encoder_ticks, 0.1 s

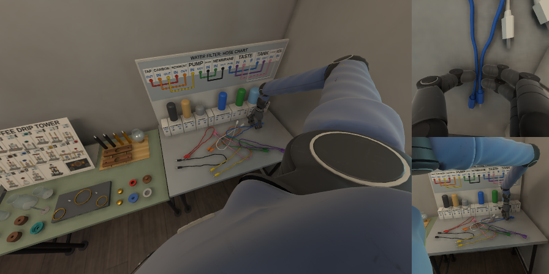R joints 75 74 -116 71 -49 8 102, 572 -854 4, 0 0 -100, 98 -19 0, 10, tips 0 -20 158, 15 13 160, -15 12 160. Torso joints 876. Base. Head -34 52. Camera 117 -54 905, 51 -35 -79, -57 -82 0
2896,2892,727,2860,1487,2134,3209,10,0,-20,158,15,13,160,-15,12,160,876,0,0,2048,1656,2636

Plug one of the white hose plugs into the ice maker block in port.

2896,2892,727,2860,1487,2134,3209,2,0,-15,158,15,8,160,-15,7,160,876,0,0,2048,1656,2636
